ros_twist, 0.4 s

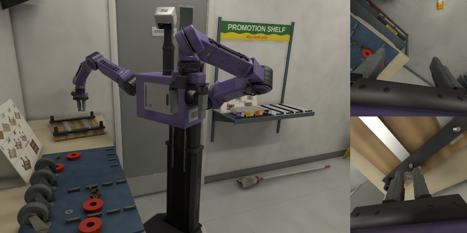R 81 -790 99, 1 0 -100, 61 -80 0, 22. L 436 392 358, 0 0 -100, 0 100 0, 94. Base. Camera 1041 805 550, -76 -58 -27, -61 79 2

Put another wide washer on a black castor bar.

right_twist: {linear: {x: -0.002, y: 0.001, z: -0.013}, angular: {x: 0.00, y: 0.00, z: 0.00}}
right_gripper: {position: 0.020}
left_twist: {linear: {x: 0.000, y: 0.000, z: 0.000}, angular: {x: 0.00, y: 0.00, z: 0.00}}
left_gripper: {position: 0.094}
cmd_vel: {linear: {x: 0.000, y: 0.000}, angular: {z: 0.000}}
